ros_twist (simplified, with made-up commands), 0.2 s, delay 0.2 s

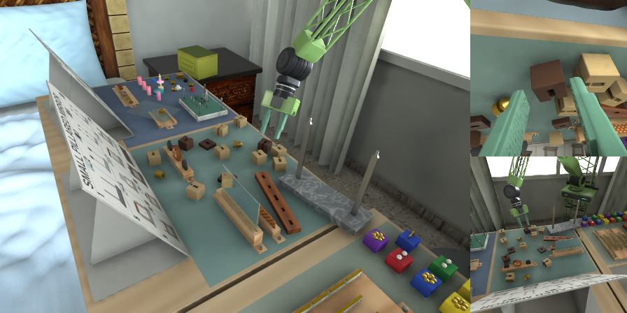R 879 -103 45, 21 47 -86, -91 41 0, 43. Base. Camera 882 770 585, 10 -80 -59, -99 -15 4

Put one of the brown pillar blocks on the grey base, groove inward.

twist: {linear: {x: 0.012, y: 0.028, z: -0.052}, angular: {x: 0.00, y: 0.00, z: 0.00}}
gripper: {position: 0.043}
cmd_vel: {linear: {x: 0.000, y: 0.000}, angular: {z: 0.00}}
